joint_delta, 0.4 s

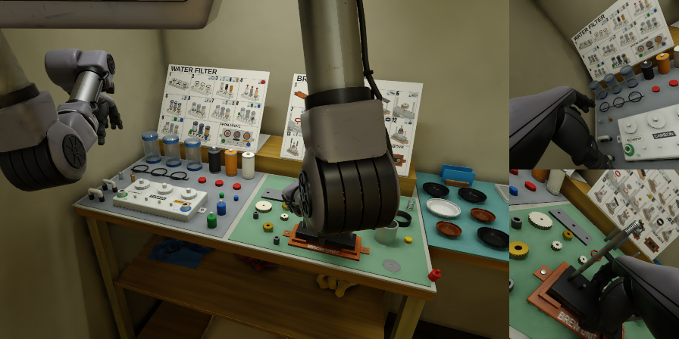R joints -32 7 93 -22 -34 40, 244 -356 33, -9 -6 -99, 93 -36 -6, 50, tips 16 14 124, 23 79 125, 5 79 125, -12 43 55, -28 40 51. L joints -5 -12 117 -9 -74 -5, 436 224 236, 0 0 -100, -100 0 0, 96, tips 15 12 123, 26 -105 124, 5 -106 125, -16 -106 122, -40 -102 103. Torso joints 720. Base. Camera -420 -150 569, 88 -3 -47, -3 -100 1

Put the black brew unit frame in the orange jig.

R507496494493493499485t503535490i499481497m500482495r500500500l500500500 B500500500
